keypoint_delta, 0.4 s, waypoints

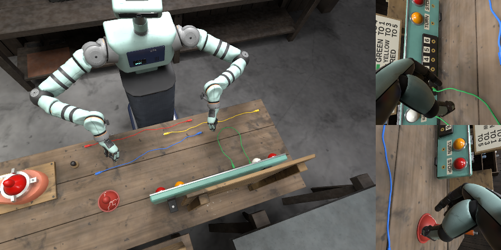R -291 998 276, -24 88 -41, 85 -1 -52, 21, tips 13 16 105, 13 62 105, 5 37 63. L 220 998 459, 45 88 -16, 33 0 94, 21, tips 13 -16 104, 13 -63 105, 5 -37 62. Base. Camera 1128, 7 91 42, 100 -8 0

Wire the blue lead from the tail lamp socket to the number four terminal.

R460554455475498539460497510t500498500i500502500m500500500 L435554476492498560533496547t500502500i500499500m500500500 B500500500
